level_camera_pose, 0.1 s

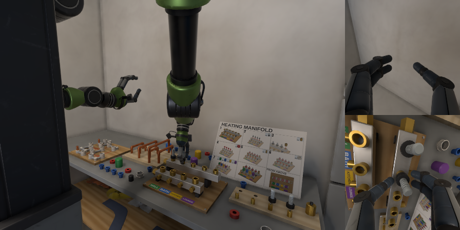R 56 365 863, 6 98 19, 31 -20 93, 35, tips 0 -26 145, 12 26 147, -12 25 146. L -169 2 836, 51 -47 73, 27 88 38, 44, tips 0 31 145, 12 -30 147, -12 -30 147. Base. Camera 481, 0 17 99, 100 0 0
R514591466506598519531480593035t500500500i500500500m500500500 L458501459551453573527588538044t500500500i500500500m500500500 B500500500

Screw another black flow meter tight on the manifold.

R514591465493598518465481592034t500500499
